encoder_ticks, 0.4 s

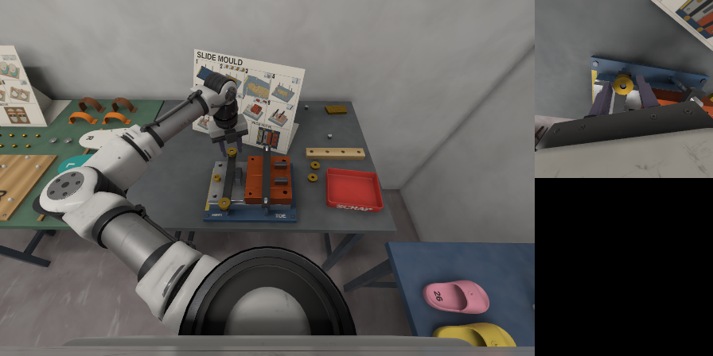R joints -64 87 88 102 -87 -93 121, 734 119 81, 0 1 -100, 37 -93 -1, 43. Torso joints 646. Base. Head 0 54. Camera 243 0 607, 58 0 -81, 0 -100 0
1314,3037,3047,3213,1060,991,3419,43,646,0,0,2048,2049,2666

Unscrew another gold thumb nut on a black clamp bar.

1312,3034,3047,3216,1063,993,3763,3,648,0,0,2048,2047,2666
